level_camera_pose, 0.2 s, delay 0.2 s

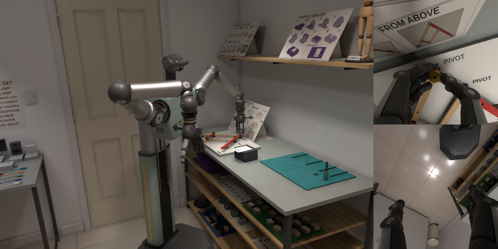R -6 504 1292, 0 100 -1, 52 1 85, 126, tips 0 -75 145, 23 74 147, 0 74 147, -23 74 147. L 391 729 2293, 0 100 -1, -1 -1 -100, 20, tips 0 18 145, 23 -13 146, 0 -20 147, -23 -14 145. Base. Camera 800, -1 27 96, 100 5 0
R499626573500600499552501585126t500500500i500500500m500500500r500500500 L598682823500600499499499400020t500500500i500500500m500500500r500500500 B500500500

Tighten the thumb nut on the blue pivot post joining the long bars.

L598682823500600499495499400026t500505500i500495500m500497500r500496500
